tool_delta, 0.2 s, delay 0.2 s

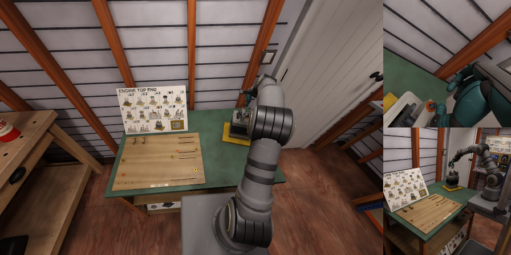R 301 496 607, -6 100 1, 23 0 97, 14, tips 14 21 91, 14 58 92, 5 36 62. Base. Camera 745, 0 76 65, 100 0 0

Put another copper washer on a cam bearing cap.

R568449527501499475502t500498500i500502500m500501499 B500500500
